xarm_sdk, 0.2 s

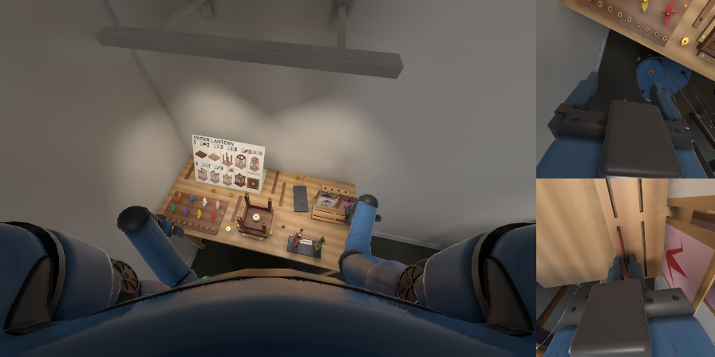R 420 -424 42, 0 0 -100, 97 -22 0, 15. L 292 396 254, 9 8 -99, 0 -100 -8, 94. Base. Camera 100 0 965, 54 0 -84, 0 -100 0
right.set_servo_cartesian([420.4, -424.2, 41.6, -179.8, 0.0, 77.0])
right.set_gripper_position(135)
left.set_servo_cartesian([292.4, 396.0, 254.1, -175.6, -5.0, -0.3])
left.set_gripper_position(850)
base.move(0.0, 0.0, 0.0)

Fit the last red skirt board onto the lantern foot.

right.set_servo_cartesian([420.5, -424.3, 35.9, -179.8, 0.0, 77.0])
left.set_servo_cartesian([292.4, 395.8, 254.1, -175.6, -5.0, -0.3])
base.move(0.0, -0.1, 0.0)
